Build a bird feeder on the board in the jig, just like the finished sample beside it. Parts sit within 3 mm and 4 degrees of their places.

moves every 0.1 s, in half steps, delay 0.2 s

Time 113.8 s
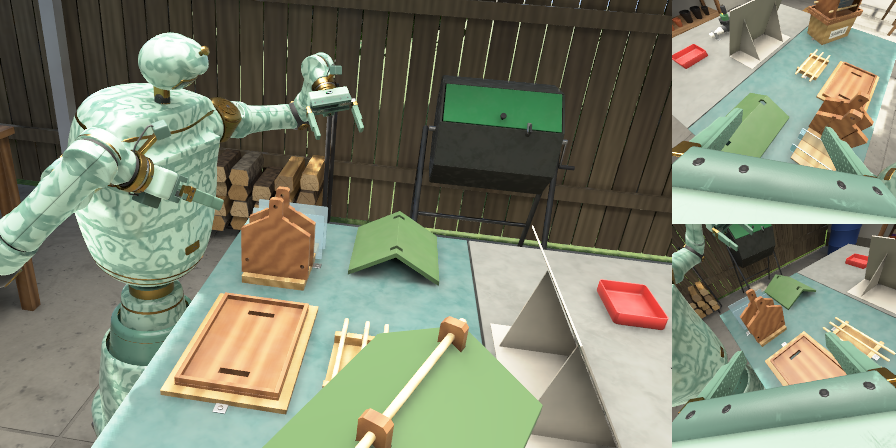C525 R446600492557553564577493437110e364623459 L512601613534563430406514468110e477615703

hold
R498496501 L498496501
R498486501e486476502 L498486501e495482504
R496474501e478454502 L498472501e490466507
R494462502499500498500e478444504 L495462504e488454508
R496454501e484440502 L497454503499500498500e491452505
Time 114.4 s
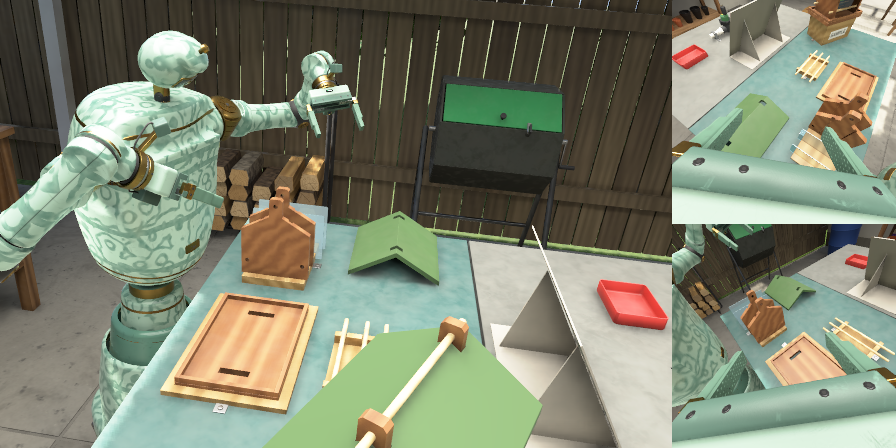C525 R446598492556553564577493437110e363620459 L513599613534563430406514468110e477613703

R500446500e494440502 L500446500e499454496
R502448499e499446502 L500448500e499454496
R500456500e495452504 L500454500e494454500
R498456501e495454504 L498456501e494454500
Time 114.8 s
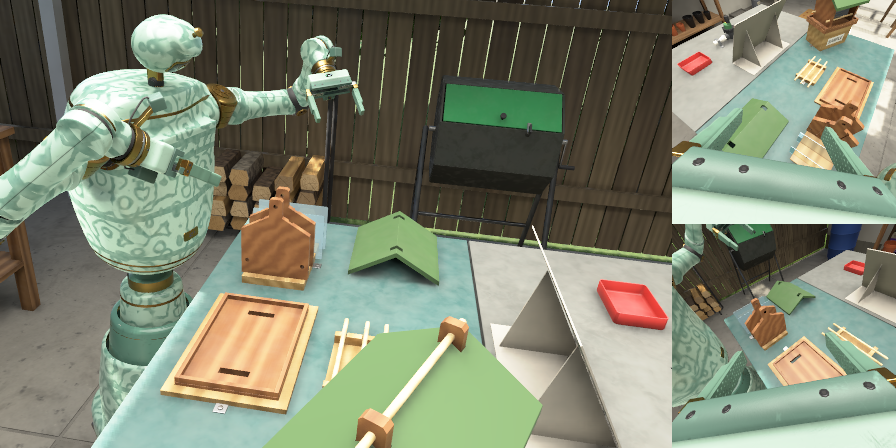C525 R446587493557553563577492437110e360607460 L512588613534562430407515468110e475603704

R500456500e497454503 L498456501e494454500
R500454500e499452502 L500454500e496454499
R500458500e497456503 L500460500e496456499
R500460500e499458502 L500460500e494458502
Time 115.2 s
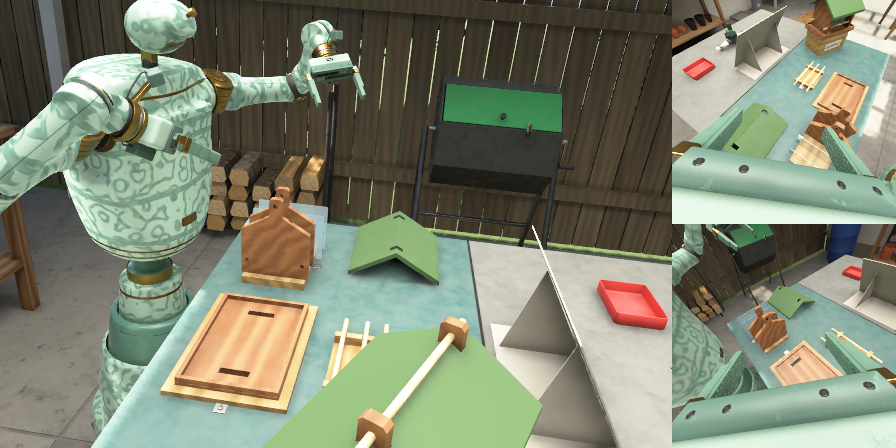C525 R446578493557552564577492437110e359597460 L512578613534562430406515468110e474593703

R500460500e499460502 L500460500e496458499
R500460500e499460502 L500460500e496460499
R500462500e497458503 L500462500e494460502
R500460500e499458502 L500460500e496458501
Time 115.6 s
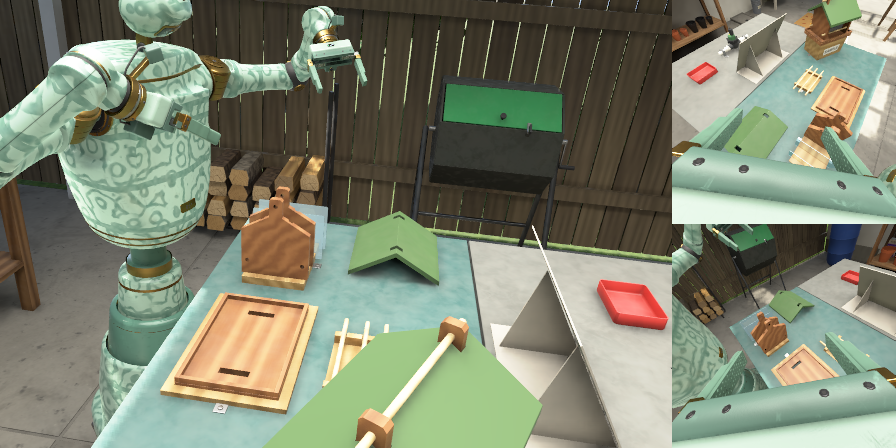C525 R446569493557552564577492437110e359587461 L512569613534562430407515468110e473583703

R500462500e499460502 L498462501e496460501
R500464500e499460502 L500462500e496462499
R500464500e497458503 L502464499501500502500e494458502
R500470500e490456503 L500470500e491458505
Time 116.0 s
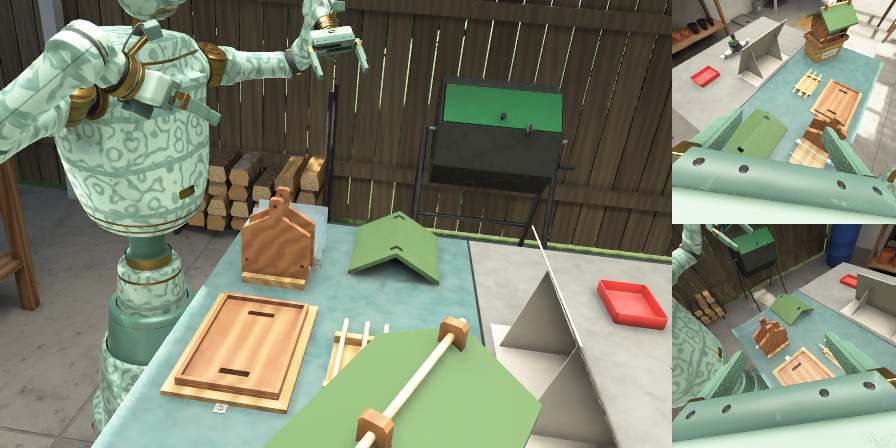C525 R446560492557552564577492437110e358578462 L512561613534562430407515468110e472574703

R500482500e492468502 L500480500e493472506
Re498488501
hold
hold
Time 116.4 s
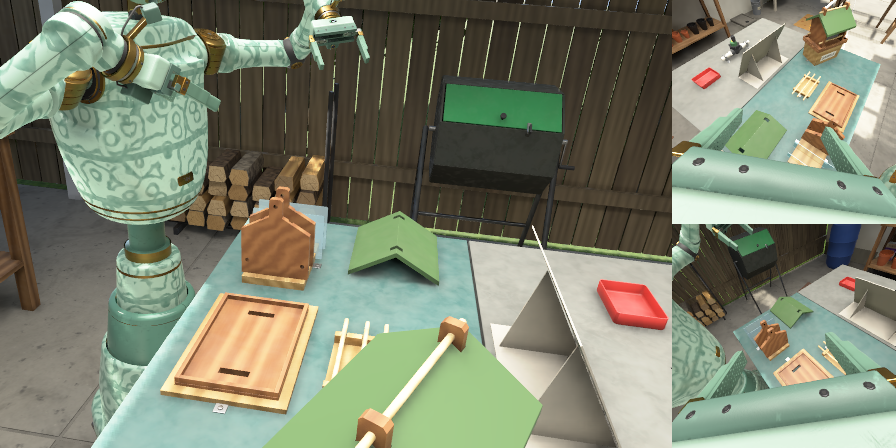C525 R446555492557553563577492437110e357570462 L512556613534563430406514468110e471566704

hold
hold
hold
B501495503
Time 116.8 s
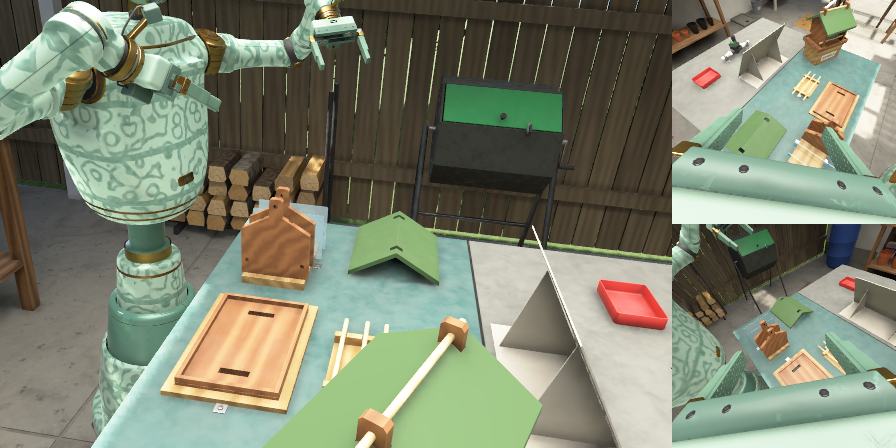C525 R446555492557553563577492437110e357570462 L513556613534563430406514468110e471566704

B502486509
B503477515
L496498493 B504468521
B506460526
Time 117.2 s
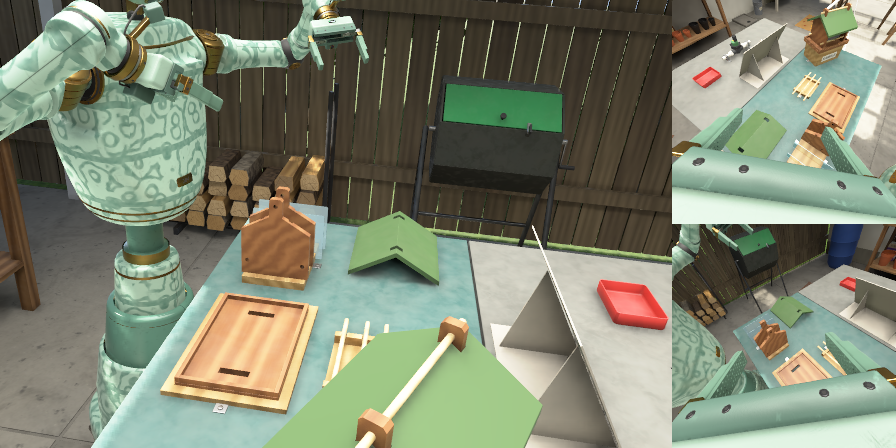C525 R447555490555553564579492439110e358570459 L511556612535563430407514466110e469566702

B507455530
R502500498500500502500 B508451533
B509447535
B509447535
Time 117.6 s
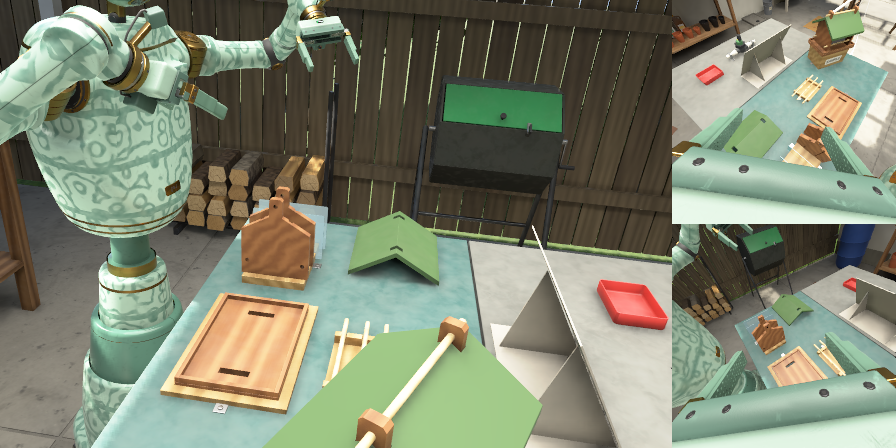C525 R451555478550553569583492445110e364570441 L505556604541563434410514458110e456566692

B508447535
B507450532
B507456529
B506462525
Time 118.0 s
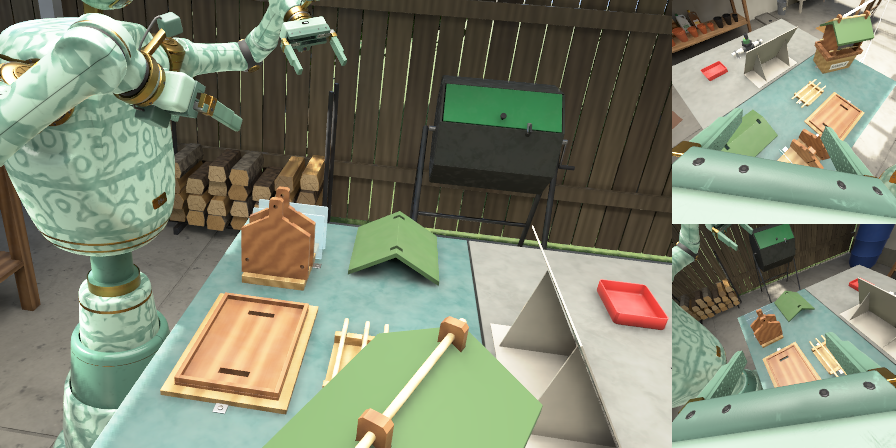C525 R458555463542553574589493455110e376570418 L498556594547563438415514449110e440566677

B504470519
B503479514
B502489508
hold
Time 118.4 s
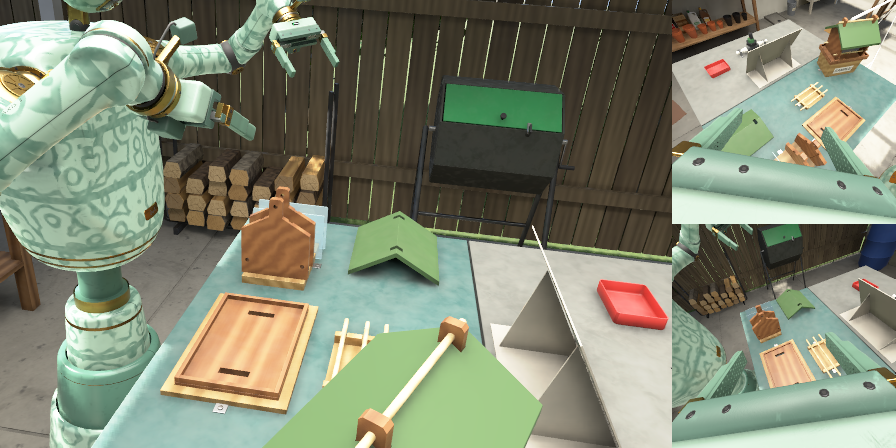C525 R464555453537553577592493461110e386570401 L494556587552563442419514443110e430566665

hold
hold
hold
hold
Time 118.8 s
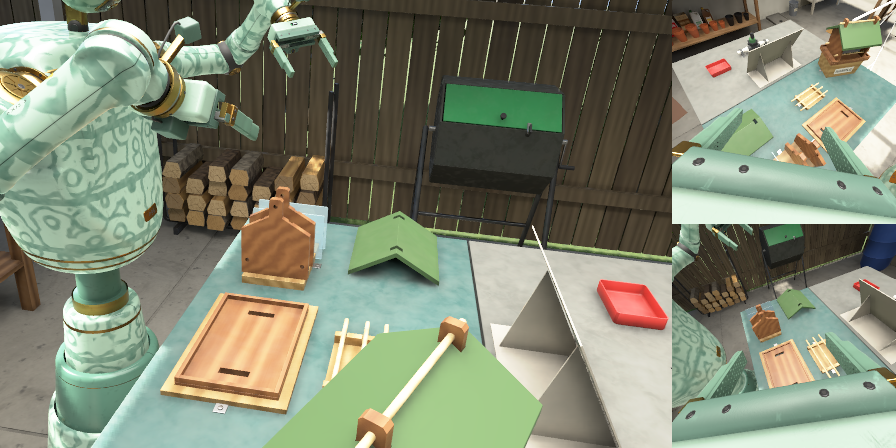C525 R465555453536553577592493462110e388570398 L494556587552563442419514442110e428566663

hold
hold
hold
L498498498
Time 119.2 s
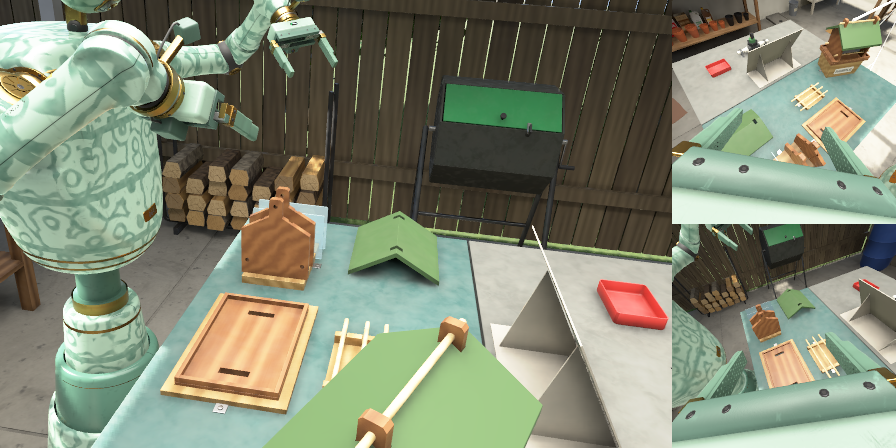C525 R464555453536553577592493462110e388570398 L494556587552563442419514443110e428566663

L496496492498504498500
L494494484496510496500
L492490478494514494500e500498500
L490486472492518492500e500496500
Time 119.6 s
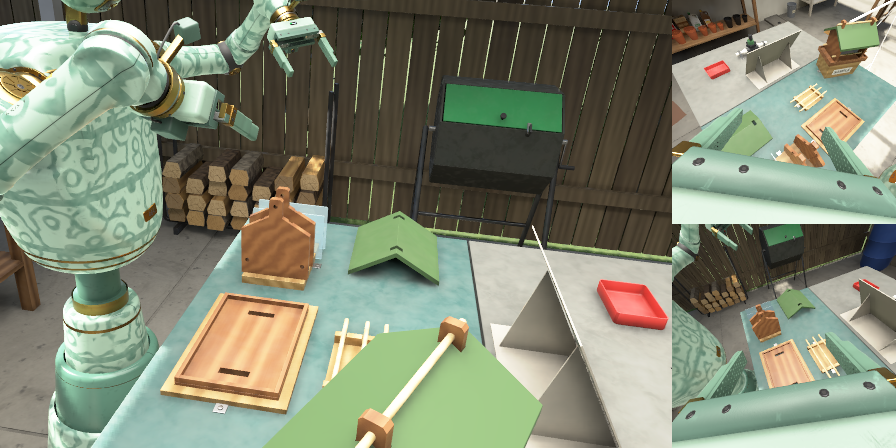C525 R464555453536553577592493462110e388570399 L493555586552562440418514444110e428566663

L485482464490520490500
L481478456486524488500e500500500
L479470452482526486500e498496502
L475462452478528484500e500498500
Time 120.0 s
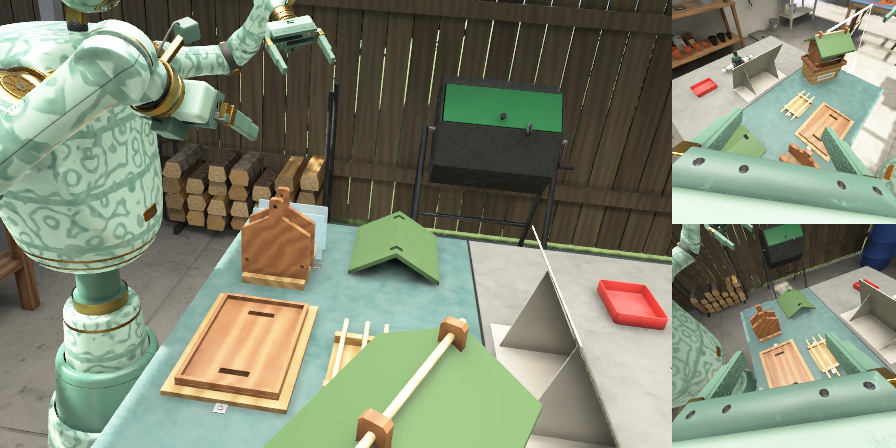C525 R464555453536553577592493462110e388570399 L491552578546554430412517455110e429566662

L471456450474528482500e502506500
L471448450468528482500e502506500
L469440452462526481500e502504498
L471430458458522481500e500502500
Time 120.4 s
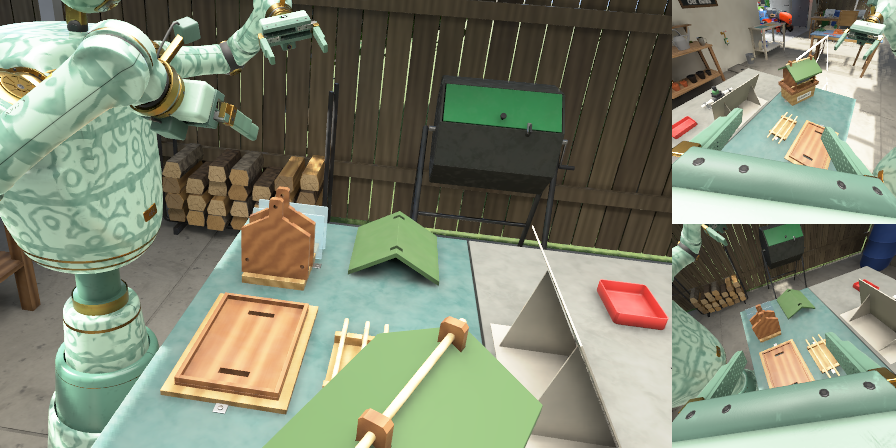C525 R464555453536553577592493462110e388570399 L486544567536535414407523471110e430566662

L474424466454516481500e502502498
L484420476452510483500e502498498
L496418488448504487500e504498496
L508418500448496493500e504504498
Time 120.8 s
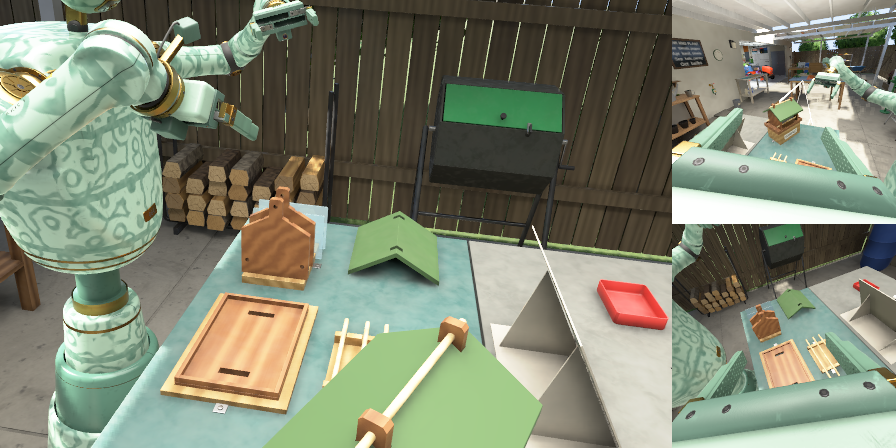C525 R464555453536553577592493462110e388570399 L480528559525502403407528476110e430566661

L524424514448486497500e506508496
L542436525450476503500e504506498
L560454535456468509500e504504498
L573476543462460517500e504502498
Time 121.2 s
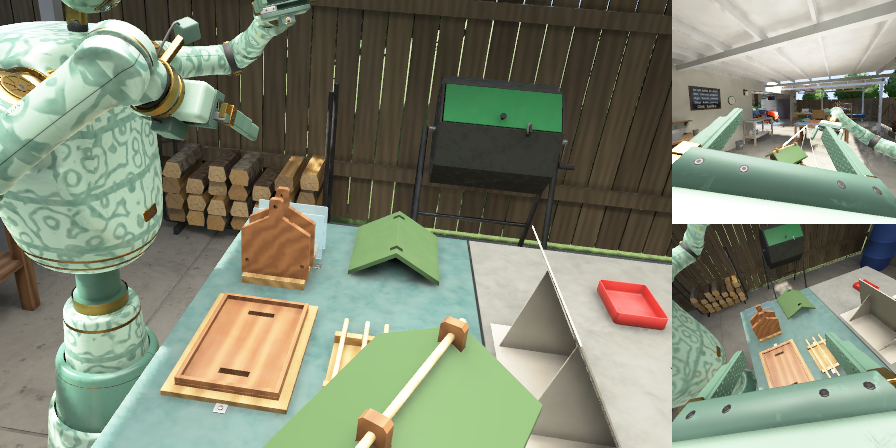C525 R464555453536553577592493462110e388570399 L484512560531465411410521461110e431566661

L585504547472454526500e506504496
L591532551484450532500e506502496
L593562553495446538500e506502496
L587590553507446544500e508502494
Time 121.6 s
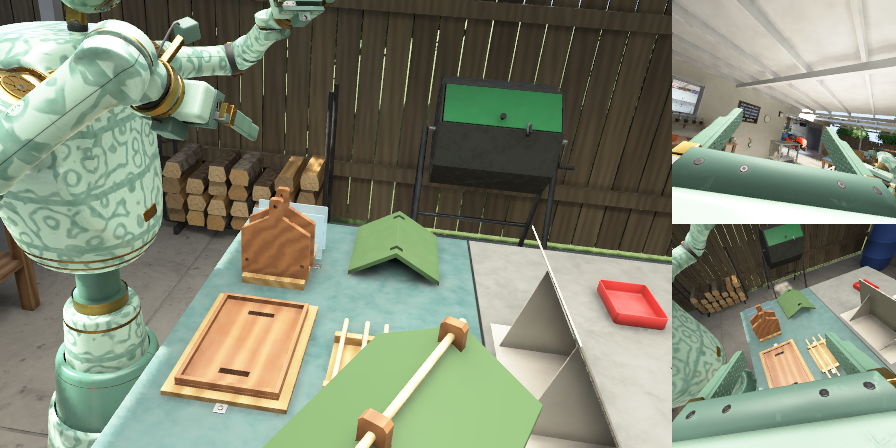C525 R464555453536553577592493462110e388570399 L501509569561453436426496433110e432566660

L575614551519450550500e508502494
L559634547531456554500e508502494
L541646541543464559500e514502488
L519650536551474561500e514506490
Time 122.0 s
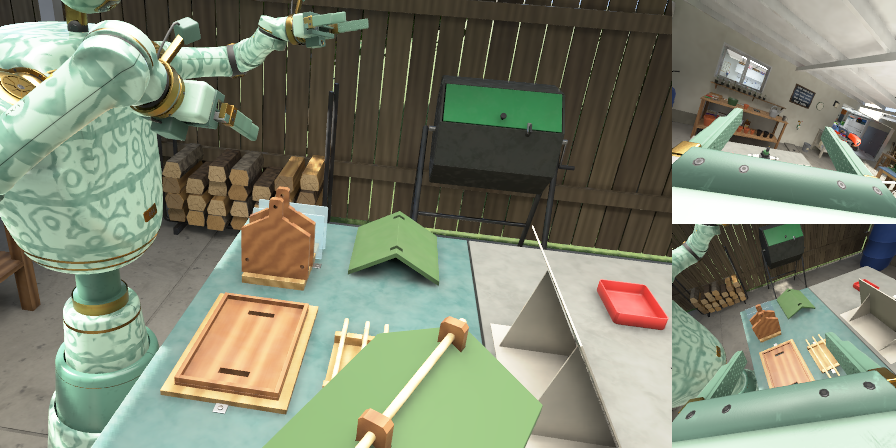C525 R464555453536553577592493462110e388570399 L518530581591483463460484410110e434567659

L500650532557486561500e514504488
L482642526559498561500e516502486
L464630523559508561500e516502486
L450618521559518561500e514504490
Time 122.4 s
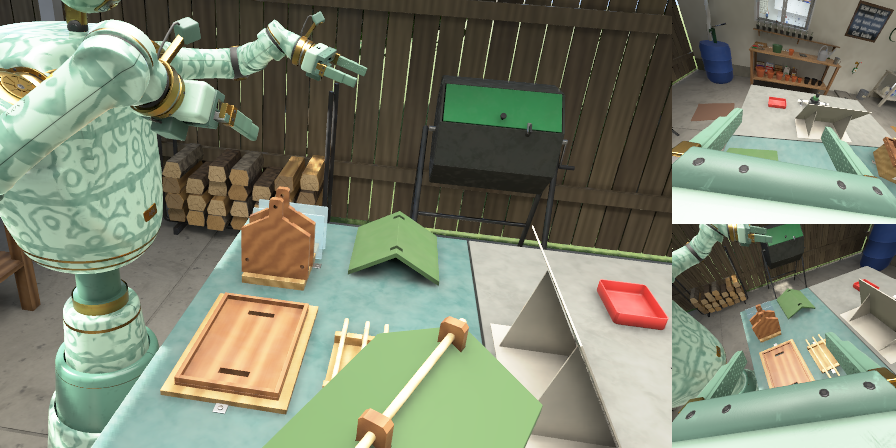C525 R465555453536553577592493462110e388570399 L521563588592536482478508403110e436568657

L442602517557528557500e516504486
L436586517553536555500e514504488
L434572517547540553500e512504490
L434560515541544549500e512504488
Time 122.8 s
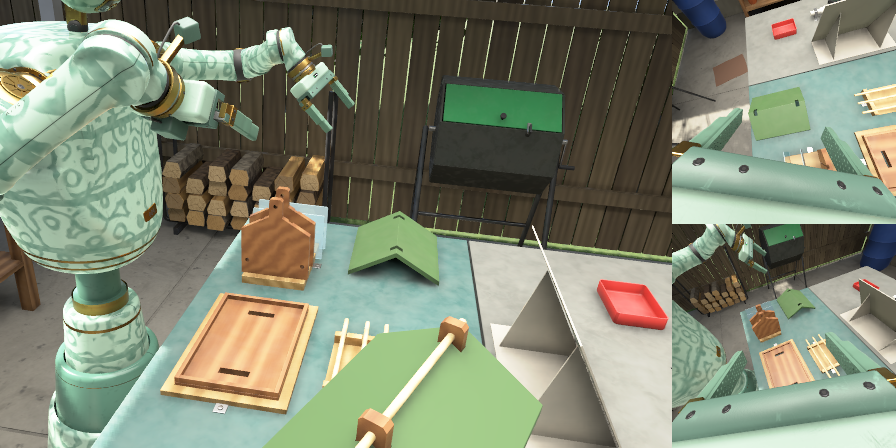C525 R464555453536553577592493462110e388570399 L510587592565576494453533418110e439569655

L438546513537548545500e512504488
L444536513531548540500e512500488
L450528511527546536500e512502488
L456520511522546532500e508504492
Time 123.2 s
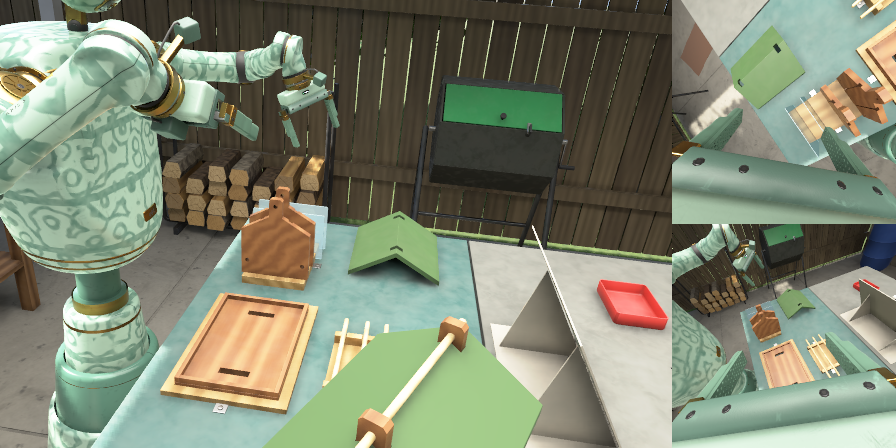C525 R464555453536553577592493462110e388570399 L496600595533594503418531452110e441570653

L464514511518542528500e506502494
L470510510514538524500e506502494
L476508506510534520500e506502494
L480506504508528518500e506502494
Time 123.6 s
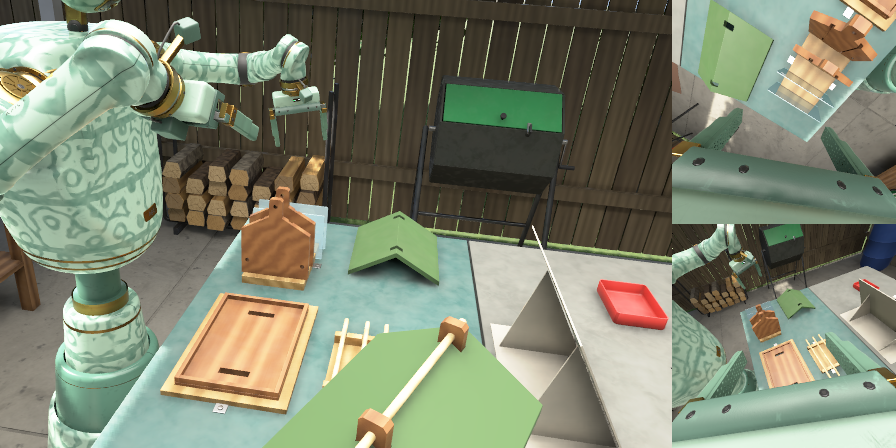C525 R464555453536553577592493462110e388570399 L487604598513599510402514487110e443571651

L484502504506522514500
L488502504504518510500
L492502504502512506500
L496500502502506502500
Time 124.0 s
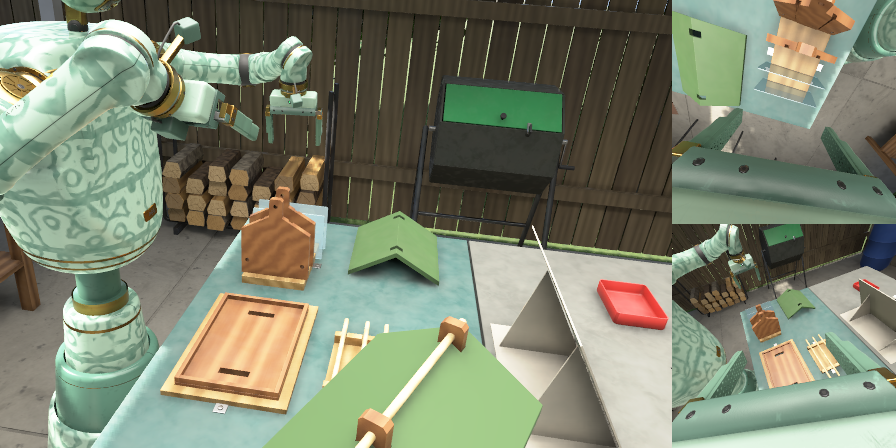C525 R465555453536553577592493462110e388570399 L483605598503599513400502508110e444571650

hold
hold
R500506510
R502514526500498500500
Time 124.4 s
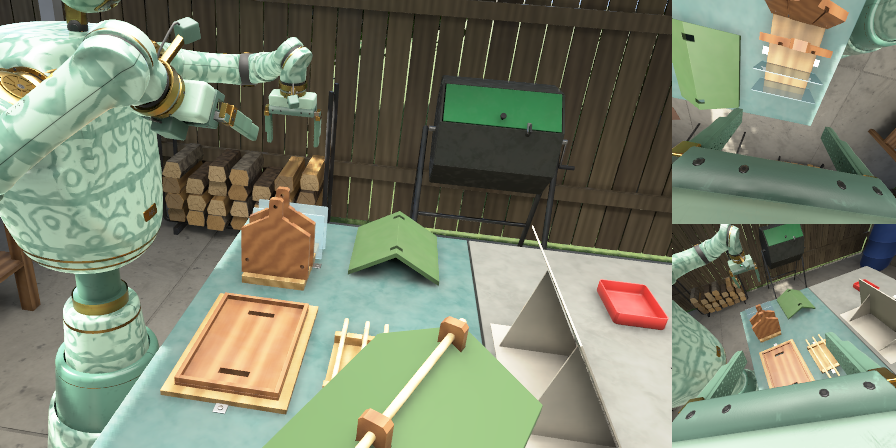C525 R464555453536553577592493462110e388570399 L482605599502599514401500513110e444571650

R505528548498496502500
R507540568496494502500
R509548584496492502500
R509554590498492502500
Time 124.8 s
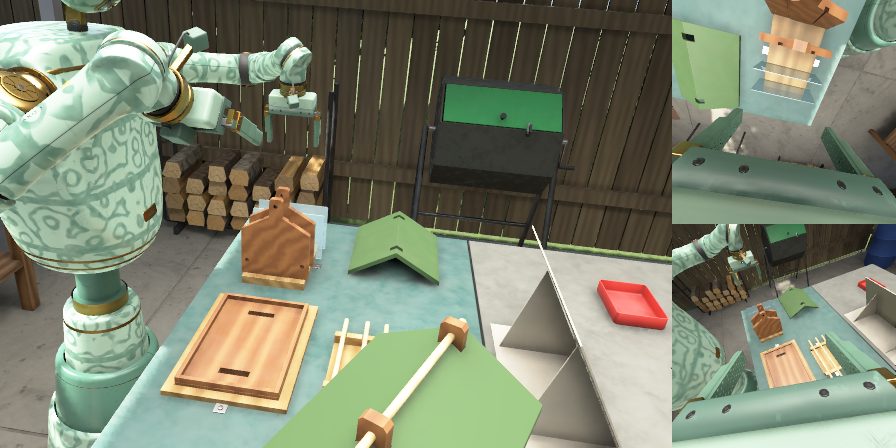C525 R465560460534554577593493464110e390572399 L482605598502599514401500512110e444571650

R509554590498494504500
R509554590496494504500
R509554590496492502500
R511554592498492502500
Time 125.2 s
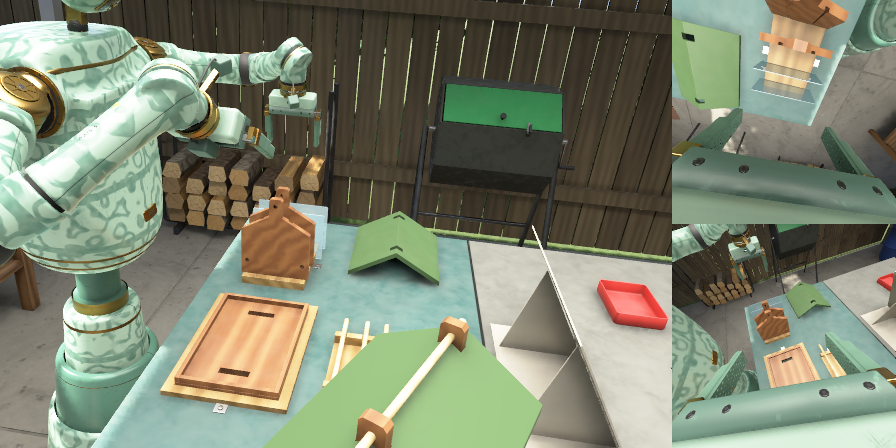C525 R468572480528557577595495469110e399579403 L482605599502599514401500512110e444571650

R511556594498494502500
R509556594496494502500
R509556594496492504500
R511556592496492504500
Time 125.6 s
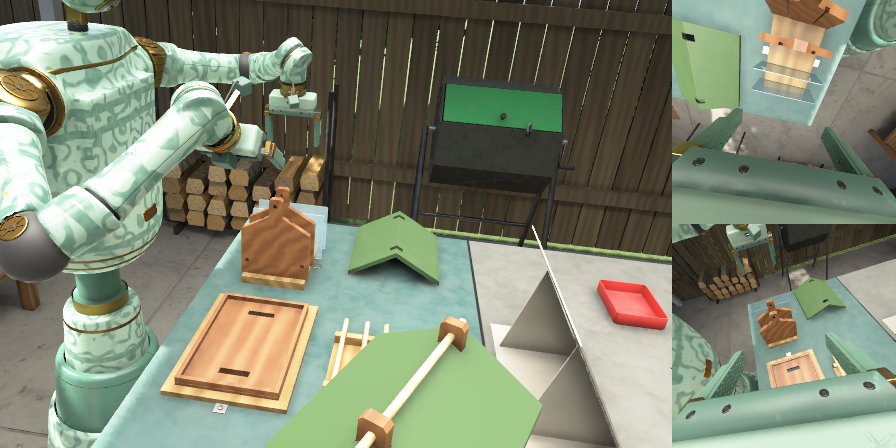C525 R470584501523559577597496475110e412586411 L482605599502599514401500512110e444571650

R513558592496494502500
R511558594498494502500
R509554592498494502500e541534571
R509554588496494502500
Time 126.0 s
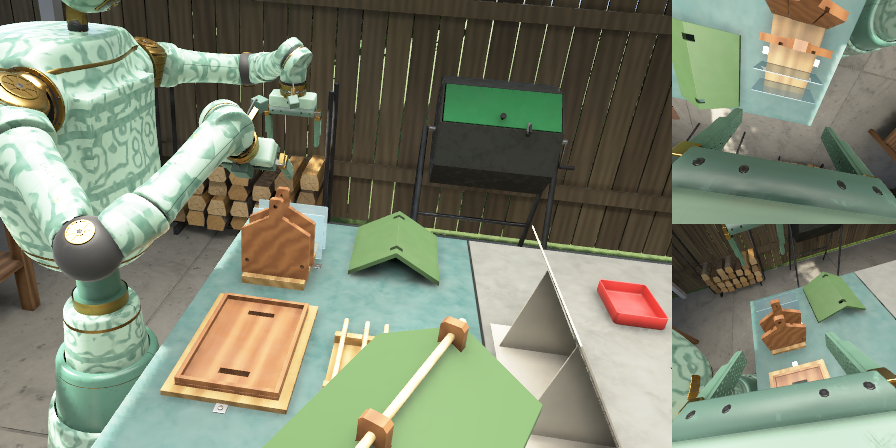C525 R472597522517562577598498481110e424593424 L482605599502599514401500512110e444571650

R509556582496494502500
R511558576498496502500
R509554562
R505548548500500500500
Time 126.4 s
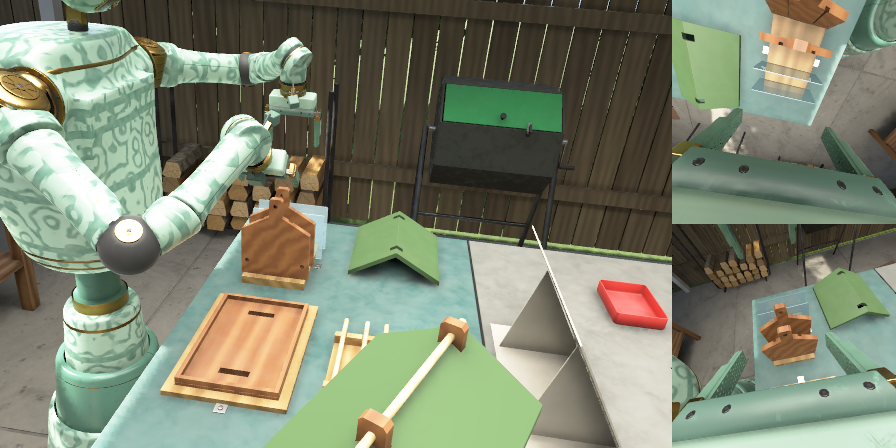C525 R474609541511564576599499486110e432599439 L482605599502599514401500512110e444571650

R504534530
R502522516
R502510506
hold
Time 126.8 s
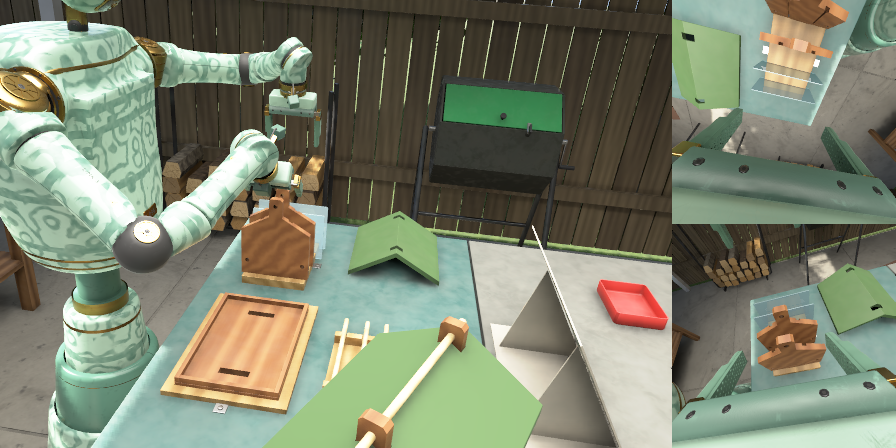C525 R475618550510564576599500487110e434604448 L482605599502599514401500512110e444571650

hold
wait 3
R498506502498500500460
R498514506498500500460
R500528514500500500460
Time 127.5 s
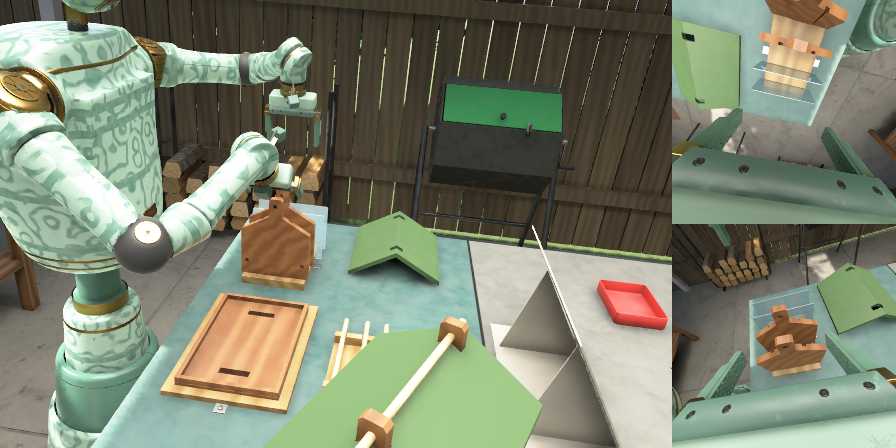C525 R475619551511564576599500486110e433604449 L482605599502599514401500512110e444571650

R500540520500498500483
R500546522
R500544526
R500540528
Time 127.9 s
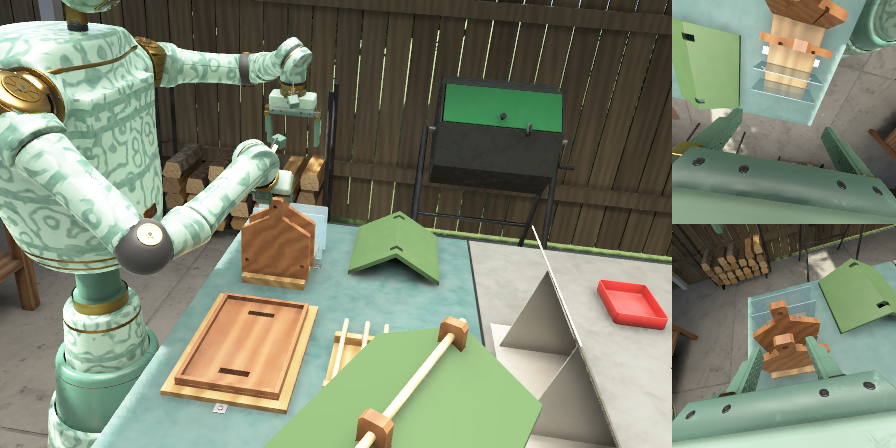C525 R475625554510564576599500487060e433606452 L482605599502599514401500512110e444571650

R502532530
R504526528
R502520524
R502514516
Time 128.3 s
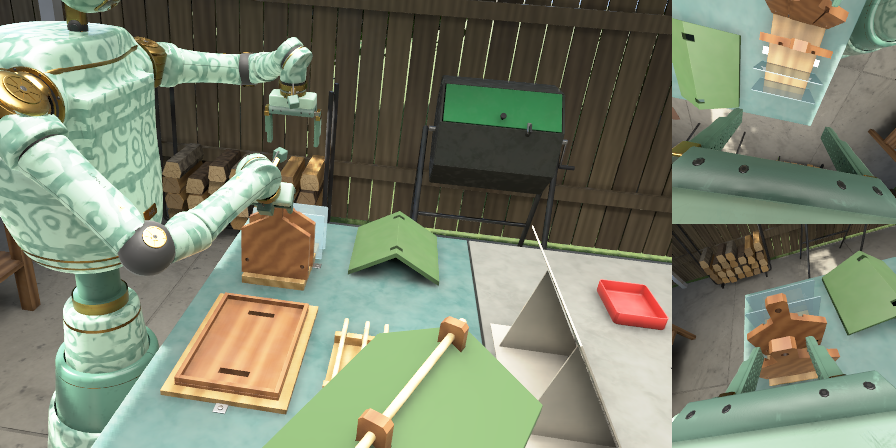C525 R476634560510564576599500487060e432610458 L482605599502599514401500512110e444571650

R502508510
hold
hold
hold
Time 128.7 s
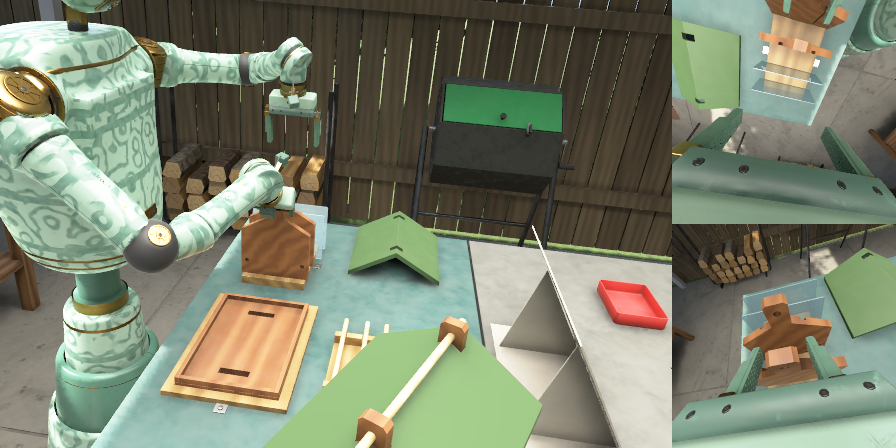C525 R477637564510564576599500487060e432611462 L482605599502599514401500512110e444571650

hold
hold
R498498498
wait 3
R500500500500500500460
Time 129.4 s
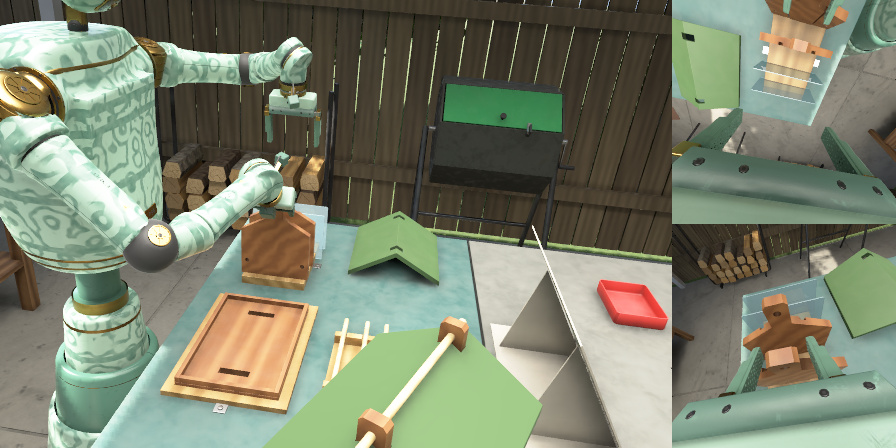C525 R476637564510564576599500487060e432611461 L482605599502599514401500512110e444571650

R500500500500500500460
R498498500500500500460
R498498500500500498490
R498498500500500500490
R500498500500500500490
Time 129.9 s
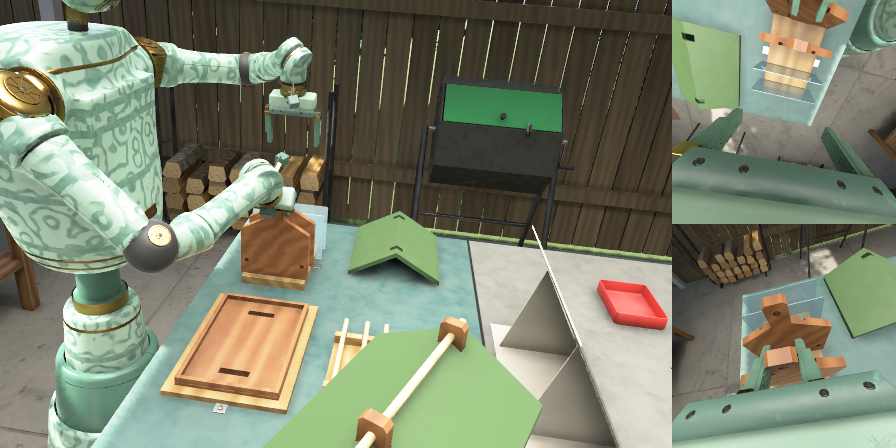C525 R476637564510564576599500487032e432611461 L482605599502599514401500512110e444571650

hold
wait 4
R498494500
R498488500e498502502
R500476498
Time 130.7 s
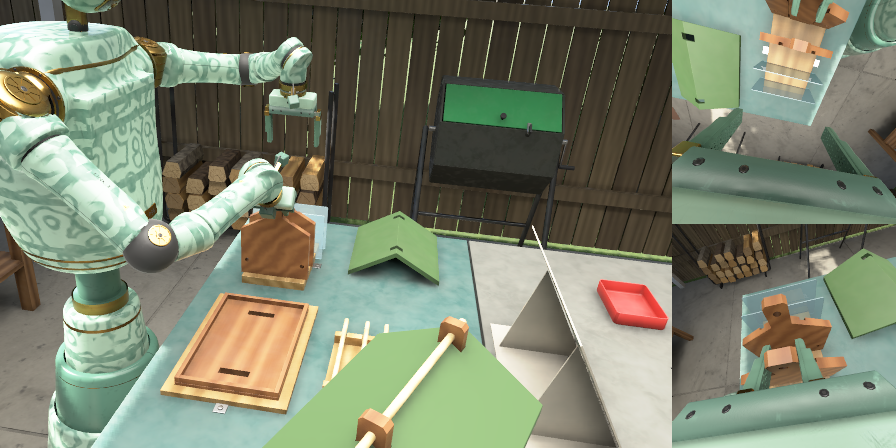C525 R477637564510564576599499487032e432611461 L482605599502599514401500512110e444571650

R498466498
R498458492
R496456482
R495464456
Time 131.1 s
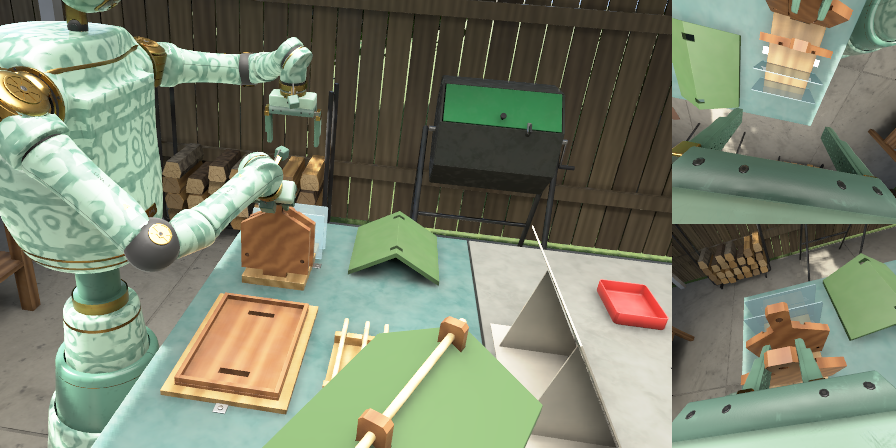C525 R476633564511564576599499487032e433610461 L482605599502599514401500512110e444571650

R491474432
R489486412
R487496398
R486500394
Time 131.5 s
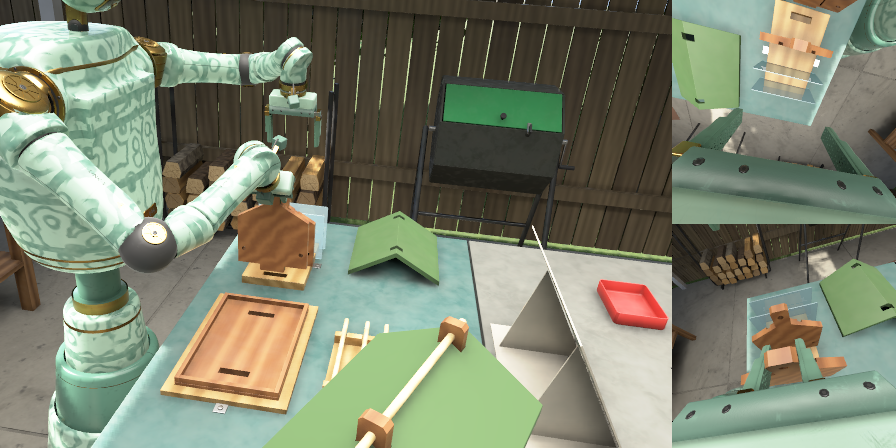C525 R475625555511565576599499487032e433607453 L482605599502599514401500512110e444571650

R486500390
R488498390e445490423
R488498390
R486500390
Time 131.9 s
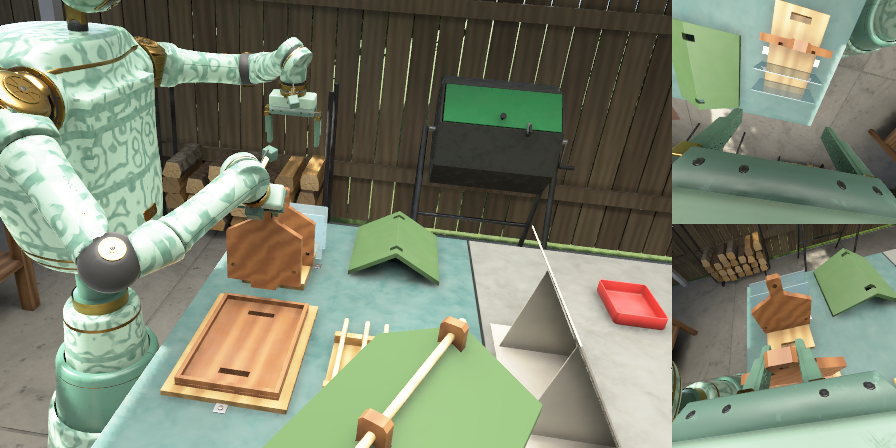C525 R473624531511564576599499487032e423605434 L482605599502599514401500512110e444571650

R486500390
R488500392
R488500392
R488500392
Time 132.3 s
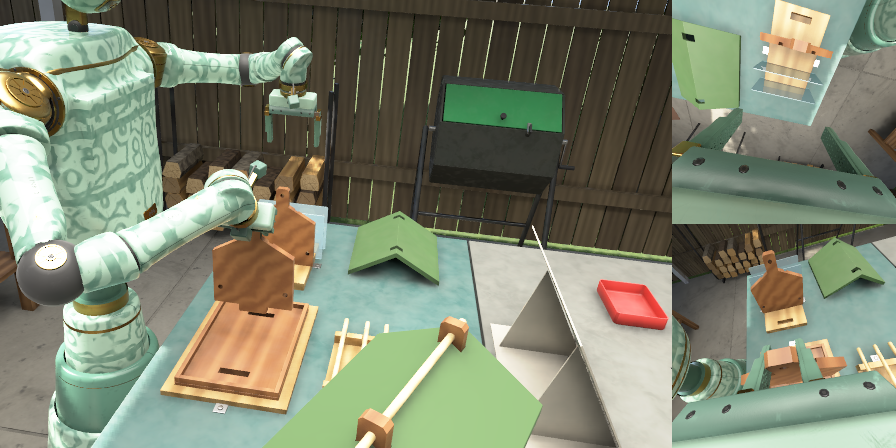C525 R470624507511564576599499487032e410600418 L482605599502599514401500512110e444571650

R488500392
R489506404
R491514424
R495522452
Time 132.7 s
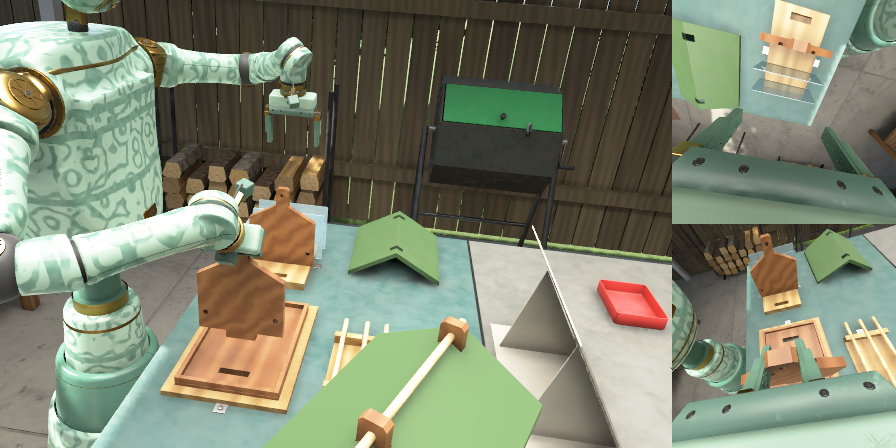C525 R468624484511564576599499487032e398593408 L482605599502599514401500512110e444571650

R496524476
R498520492
R500514498
R500506500498500500500
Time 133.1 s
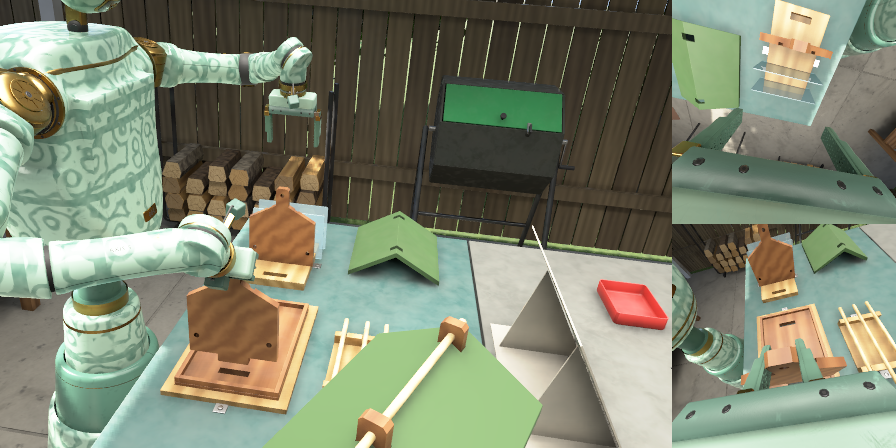C525 R467629472511564576599499487032e393590405 L482605599502599514401500512110e444571650

hold
R498498500
hold
hold
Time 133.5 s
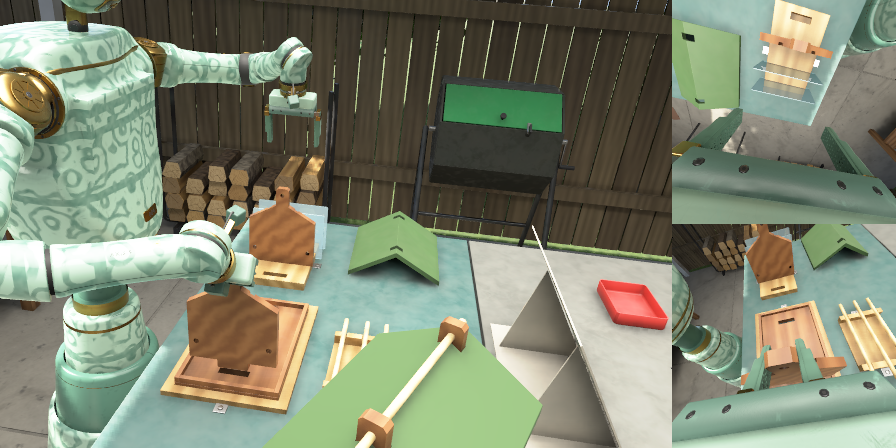C525 R467630472511565575599499487032e393591405 L482605599502599514401500512110e444571650

hold
R500502500
R500504502
R498508502
R498510502
R500510502
